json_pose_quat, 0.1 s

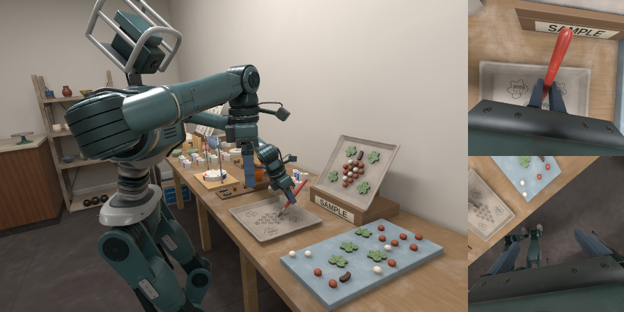R 364 -314 313, 0 0 -100, 0 -100 0, 110. L 529 38 67, 40 11 -91, 27 -96 1, 13. Base. Camera 348 -926 528, -2 96 -27, 100 0 -8
{"right": {"position": [0.364, -0.314, 0.313], "rotation": [0.000, 1.000, 0.000, 0.000], "gripper": 0.110}, "left": {"position": [0.529, 0.038, 0.067], "rotation": [0.025, -0.968, -0.133, -0.212], "gripper": 0.013}, "base": [0.000, 0.000, 0.000]}

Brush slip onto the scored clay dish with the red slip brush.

{"right": {"position": [0.364, -0.314, 0.312]}, "left": {"position": [0.525, 0.045, 0.067], "rotation": [0.026, -0.968, -0.133, -0.211], "gripper": 0.000}}
